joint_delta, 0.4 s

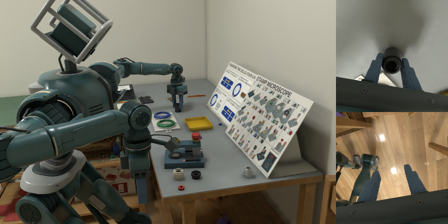R joints 131 76 -121 126 -78 92 29, 342 -321 149, -1 -1 -100, 31 -95 1, 47. L joints 97 100 -105 71 -88 82 -147, 266 700 34, 0 0 -100, 88 -47 0, 34. Torso joints 299. Base. Camera 566 -1007 616, -19 92 -33, 98 19 -5

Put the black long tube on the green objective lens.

L505509537516483539509491 B500500500
